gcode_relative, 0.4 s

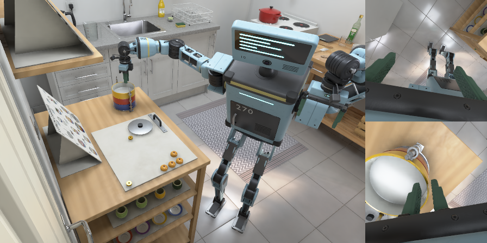R 176 -809 146, 1 0 -100, -91 -42 -1, 20. L 341 265 435, 0 0 -100, 0 -100 0, 110. Base. Camera 1240 226 970, -69 -39 -62, -53 84 6

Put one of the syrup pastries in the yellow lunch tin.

T1 G91 G1 X26.8 Y55.2 Z49.6 A0.0 B0.0 C0.0 S46.4
